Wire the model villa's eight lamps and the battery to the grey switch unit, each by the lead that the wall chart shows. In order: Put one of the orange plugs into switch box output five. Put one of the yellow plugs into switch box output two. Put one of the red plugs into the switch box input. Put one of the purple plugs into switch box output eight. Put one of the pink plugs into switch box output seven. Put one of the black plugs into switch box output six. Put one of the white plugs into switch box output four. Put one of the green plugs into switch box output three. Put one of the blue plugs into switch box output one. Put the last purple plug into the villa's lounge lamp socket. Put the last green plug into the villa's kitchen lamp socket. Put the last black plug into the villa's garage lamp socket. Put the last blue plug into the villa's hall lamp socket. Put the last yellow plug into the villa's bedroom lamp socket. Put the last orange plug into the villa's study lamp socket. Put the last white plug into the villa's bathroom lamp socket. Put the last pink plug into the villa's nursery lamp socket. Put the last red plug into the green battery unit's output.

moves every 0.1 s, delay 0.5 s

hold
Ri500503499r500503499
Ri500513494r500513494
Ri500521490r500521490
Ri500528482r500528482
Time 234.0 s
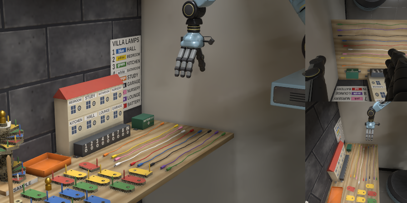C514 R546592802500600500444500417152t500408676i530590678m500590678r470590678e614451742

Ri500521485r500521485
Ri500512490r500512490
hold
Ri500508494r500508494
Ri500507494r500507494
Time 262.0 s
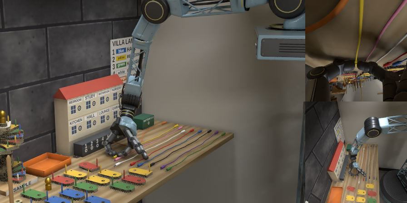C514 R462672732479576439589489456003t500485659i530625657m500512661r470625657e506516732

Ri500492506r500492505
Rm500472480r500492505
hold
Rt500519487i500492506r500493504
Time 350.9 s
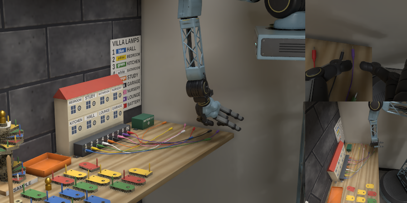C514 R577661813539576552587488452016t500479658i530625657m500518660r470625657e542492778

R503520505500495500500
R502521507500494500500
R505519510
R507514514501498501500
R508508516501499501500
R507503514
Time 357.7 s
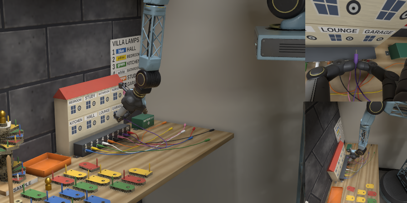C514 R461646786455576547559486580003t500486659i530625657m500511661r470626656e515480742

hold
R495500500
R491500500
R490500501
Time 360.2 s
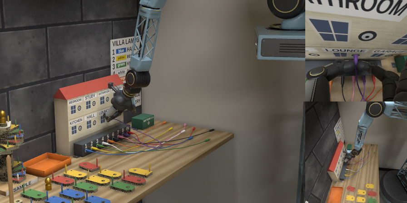C514 R452646790454576546557486581003t500486658i530625657m500512661r470626656e514483742

R505494497t500499499m500502500
R511488494500501500500t500498499m500502500
R525480491500506500500t500495499m500505499r500499501
R539478487499511500500t500494500i500499500m500506499
R549481488500518500500t500496500m500505499e497474480
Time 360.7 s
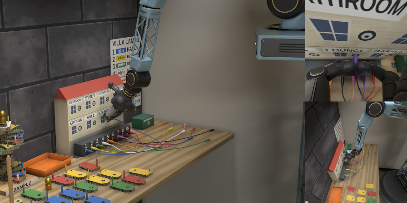C514 R453646790454576546558486581004t500485659i530625657m500512662r470626656e514483742

R556489491500524500500e493483476
R559496492500528499500i500501500
R560498494500530499500
R560499494500530499500
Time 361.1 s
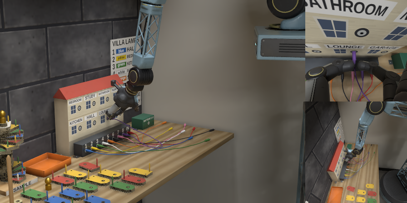C514 R459641787456576548562486578009t500482658i530625656m500515661r470626656e515474740

R560499495500530499500
R560500494500530499500
R560502495500529499500
R559507495500529500500
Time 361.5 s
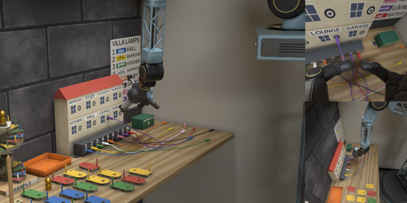C514 R482636784473576559583487554016t500479658i530625656m500519660r470625656e514469733

R559512495500529499500
R557519495500529499500
R556525496500528499500
R554532496500527499500
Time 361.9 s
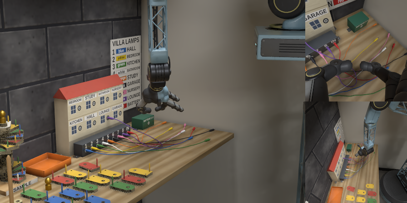C514 R506636782498576565598488517016t500479658i530625657m500519660r470625656e513467732

R552535496500526500500
R548536496500524500500
R542533497500521500500
R531525498500515500500
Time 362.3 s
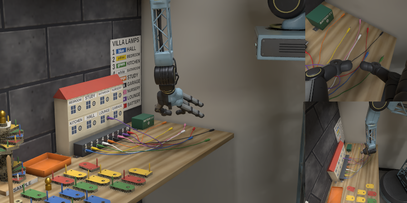C514 R530641780522576561597489479016t500479658i530625657m500519660r470625656e514474738

R519516499500509500500
R510508499499505500500
hold
hold
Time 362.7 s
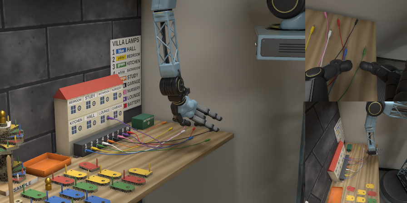C514 R550655779541576550584489447016t500479658i530625657m500519660r470625656e517488748

hold
R501502503500501500500
R503506506500502500500
R506512511500504500500
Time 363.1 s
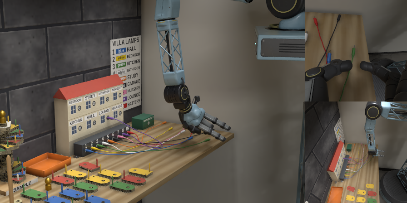C514 R558661778547576544577489437016t500479658i530625657m500519660r470625656e519493752

R508516514500505499500
R509519515500505500500
R509519513500504500500
R506516508500503500500
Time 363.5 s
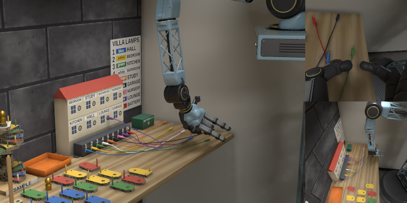C514 R558661779548576544576489436016t500479658i530625657m500519660r470625656e519493754

R503512504
R501507501
hold
hold
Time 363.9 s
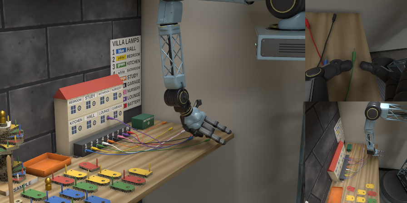C514 R561668784551576540572488431016t500479658i530625657m500519660r470625656e523501759

Rt500502501m500496500
Rt500504501m500494500
hold
R500501499500500500500t500503501m500494500
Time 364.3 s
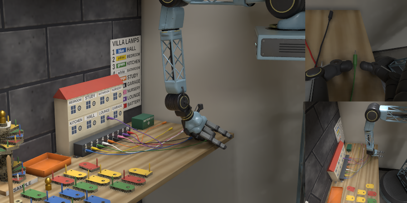C514 R563672786552576539570488430015t500480657i530625657m500519660r470625656e523504760

Rt500503501m500494500
Rt500503501m500494500
Rt500499500m500499499
Rt500505497i500498502m500489493r500497503
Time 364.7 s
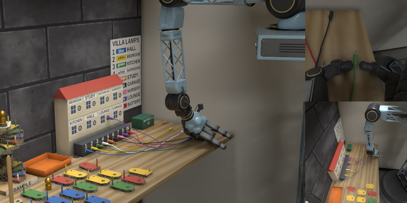C514 R562672786552576539570489430010t500482657i530625657m500515661r470625656e523504760

Rt500511493i500494505m500480486r500493506
Rt500516490i500492507m500474481r500493506
Ri500492507r500492506
Rt500517489i500492506m500473480r500492506
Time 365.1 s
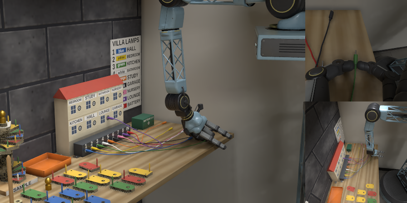C514 R562672786551576540570489430003t500484658i530625657m500511661r470625656e523503760

Ri500492506r500492506
Ri500493505r500492505
Ri500492505r500492505
Ri500508494r500509493
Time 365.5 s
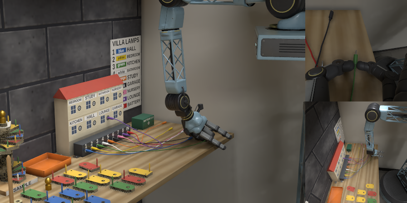C514 R562672786551576540570489430003t500484658i530619662m500510660r470619662e523504760

Ri500511492r500515489
Ri500512491r500515489
Ri500508494r500510491
Ri500506495
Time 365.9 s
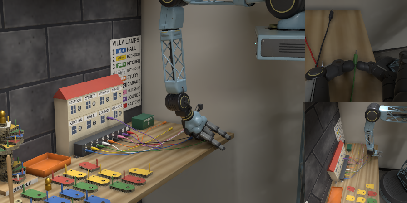C514 R562672786551576540570489430003t500484658i530609669m500511660r470608669e523504760

hold
Ri500505495
hold
hold
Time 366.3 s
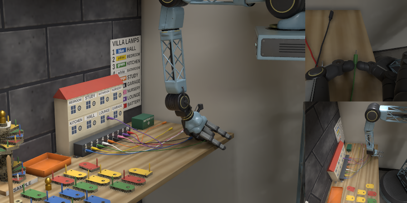C514 R562672786551576540570489430003t500484658i530619662m500511660r470622659e523504760

hold
R498494497
R494486495500499500500
R482473490500494500500
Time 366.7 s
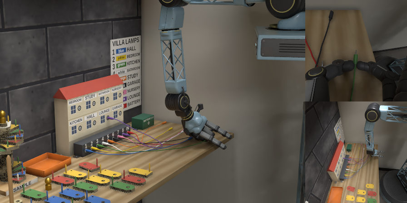C514 R562672786551576540570489430003t500484658i530625657m500511660r470626655e523504760

R471464486500490500500
R458460482500485499500
R452461482500481499500
R447464480500479499500
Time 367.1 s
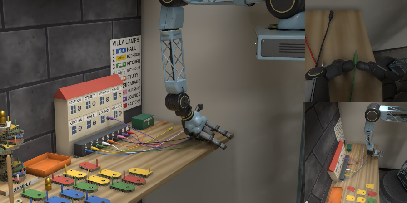C514 R562671786551576540571489430003t500484658i530626655m500510660r470626655e523501759

R446466480500478500500
R445471480500478499500
R444475480500477499500
R442481480500476500500
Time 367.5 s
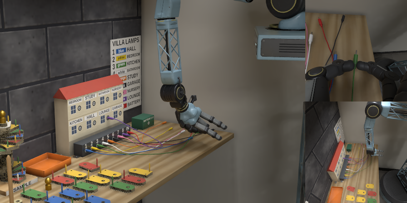C514 R549657780544576547581489442003t500484658i530626655m500510660r470626655e517486748

R440486479500476500500
R440492479501476500500
R439495479501475500500
R439498480500475501500
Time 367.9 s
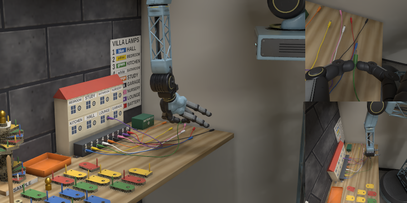C514 R527644772529576558594487469003t500484658i530626655m500510660r470626655e512474733

R440500480500475501500
R440502480500475500500
R439504480500475500500
R438505480500475501500
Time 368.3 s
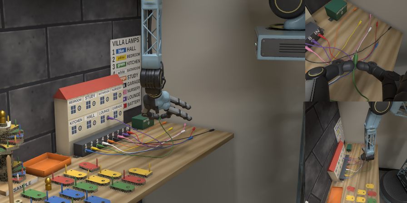C514 R503639764509576564599487502003t500484658i530626655m500510660r470626655e508471720

R440506481500475501500
R440507481500475501500
R440509482500475501500
R442511485499477501500
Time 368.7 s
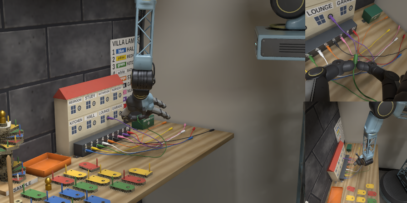C514 R478639755487576564592486536003t500484658i530626655m500510660r470626655e505472711

R448512490499481501500
R462511498499488501500
R476510504500494501500
R490506505
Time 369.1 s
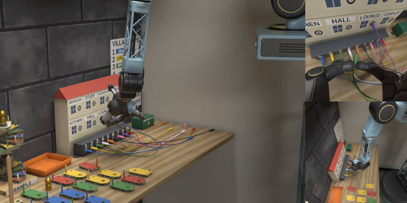C514 R453641747467576556575485565003t500484658i530626655m500510660r470626655e502477707

hold
R500500501
hold
hold
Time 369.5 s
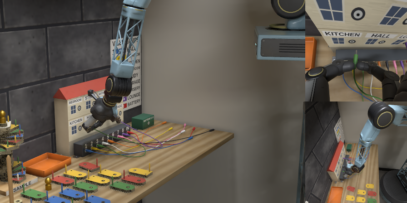C514 R434645743455576547559486580003t500484658i530626655m500510660r470626655e501483708

hold
R496500501
R491500501
R490500502
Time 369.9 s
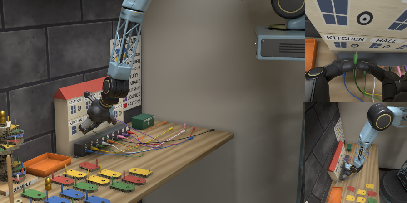C514 R432646744454576547558486580003t500484658i530626655m500510660r470626655e501484708

R493500503
R496500505
R497499506
hold
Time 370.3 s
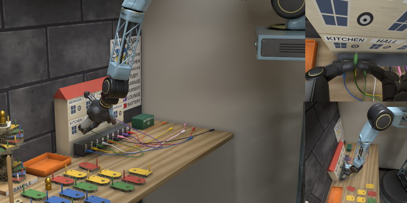C514 R430647744454576547558486580003t500484658i530626655m500510660r470626655e501485708

R499499503500500500500
hold
hold
R497499504
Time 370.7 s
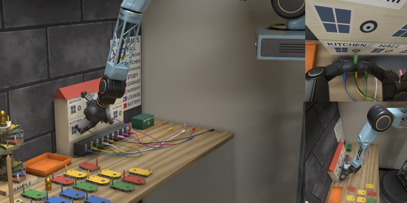C514 R428647746454576546558486580003t500484658i530626655m500510660r470626655e500486708

R496498507
R494498508
R493499507
R492499507
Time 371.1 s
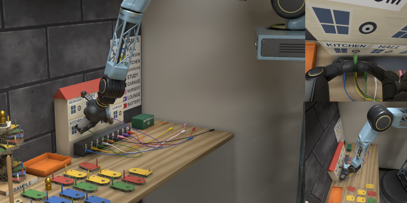C514 R428647746454576546558486580003t500484658i530626655m500510660r470626655e500486708

R491499507
R492499507
hold
hold
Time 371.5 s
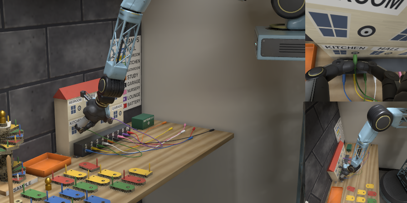C514 R427647747454576546558486581003t500484658i530626655m500510660r470626655e500486708

R498499502t500510494m500484490
R501499501t500501499m500498499
R502499500t500499500m500501500
R502498500
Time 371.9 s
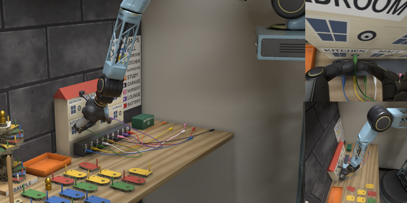C514 R426647748454576546558486581003t500484658i530626655m500510660r470626655e500487708

R505493497t500499500m500502500
R511487496t500498500m500502500
R526480497500504500500t500495500m500505500
R541477503500508500500i500499501m500507500r500499501
R552482513500514500500t500497500
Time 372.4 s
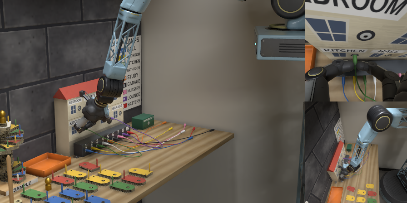C514 R427646748454576546558486580004t500483658i530626655m500510660r470626655e500486709

R557490524499518500500t500499500
R559496530499520500500i500499501
R560498533500521500500r500500501
R560498532500521499500t500501500e505494510
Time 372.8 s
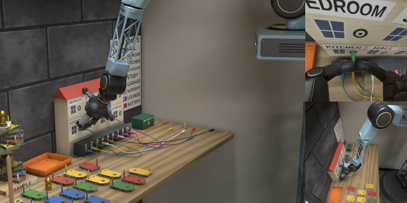C514 R433641747455576548560486578010t500481658i530626655m500514660r470626655e503477710

R559499532500521499500e506494512
R558499532500521499500
R560500533500521499500
R560500533500521500500
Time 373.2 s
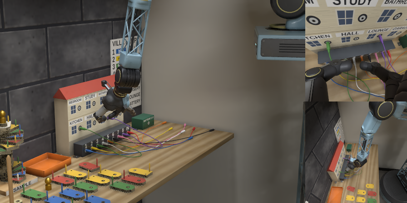C514 R456636757467576556577488562017t500479658i530625656m500519660r470625656e506471716

R559500532501521500500
R559501532501521499500
R559503533500520499500
R559506533500520500500
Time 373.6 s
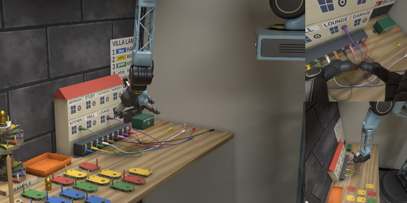C514 R480636770484576563592488538016t500479658i530625657m500519660r470625657e509468723

R558509533500520500500
R557513531500520499500
R557516531500520499500
R556520531500520500500
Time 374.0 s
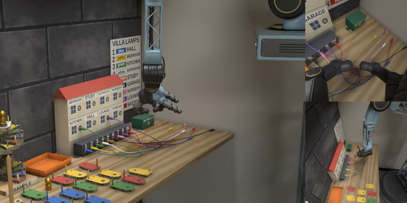C514 R504636783502576565599488511016t500479658i530625657m500519660r470625657e514468733

R555524531500519500500
R554528530500519500500
R552529530500518500500
R548529528500517500500
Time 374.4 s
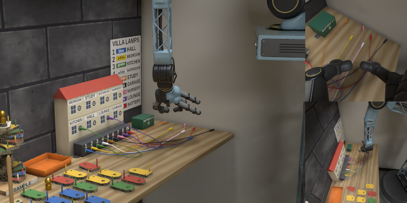C514 R528640796520576562598488484016t500479658i530625657m500519660r470625657e519473746

R544527525500515500500
R533520518500511500500
R521512511500507500500
R509505505
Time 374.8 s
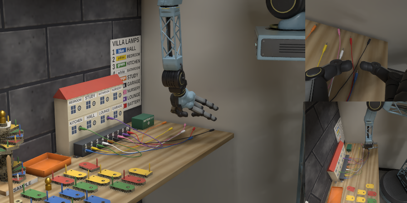C514 R550650808535576555590488458016t500479658i530625657m500519660r470625657e526484760

hold
hold
hold
R501502502500502500500
